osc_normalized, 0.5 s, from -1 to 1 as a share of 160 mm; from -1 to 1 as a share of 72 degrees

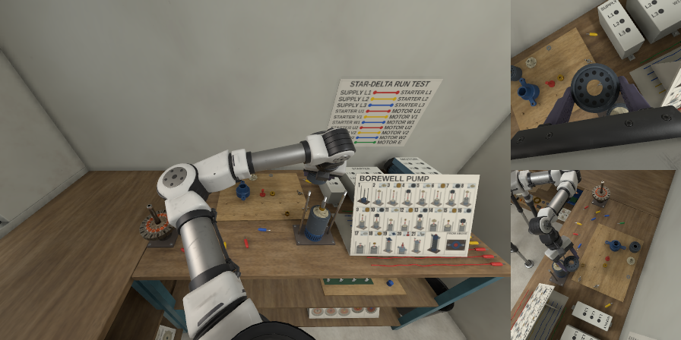R 768 -80 252, 58 -1 -82, -4 -100 -1, 69. Base. Camera 255 21 623, 78 19 -59, 24 -97 0

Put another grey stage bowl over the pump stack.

[-0.403, -0.174, 0.080, -0.007, -0.006, 0.196, -0.01, 0.000, 0.000, 0.000]
